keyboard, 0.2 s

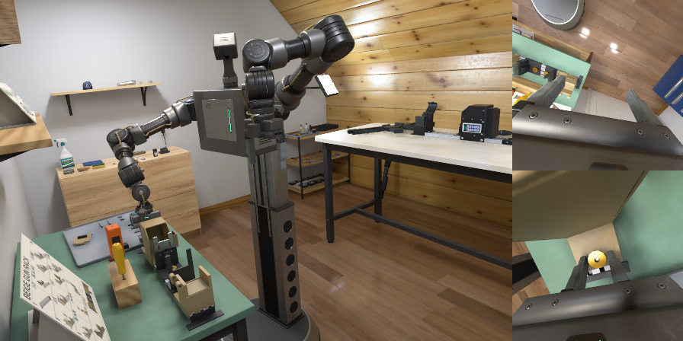R -486 630 1315, 11 97 -23, -89 0 -45, 35. L 6 245 954, 0 100 0, 67 0 -74, 110. Base. Camera 1527, -2 27 96, 100 9 0

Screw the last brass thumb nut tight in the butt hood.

-
